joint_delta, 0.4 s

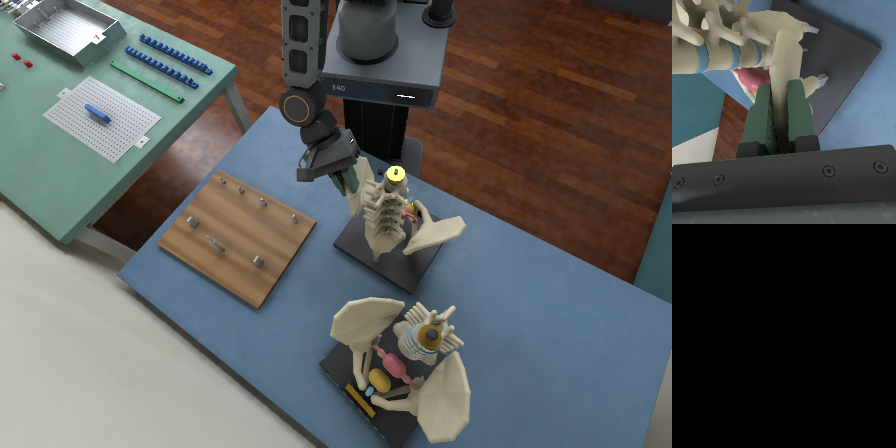R joints 8 26 129 85 34 86, 475 48 257, 38 51 -77, 24 -86 -45, 11. Torso joints 582. Base. Camera 818 151 868, -38 -16 -91, -24 97 -7

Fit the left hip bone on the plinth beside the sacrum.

R500517498520501477490 B500500500
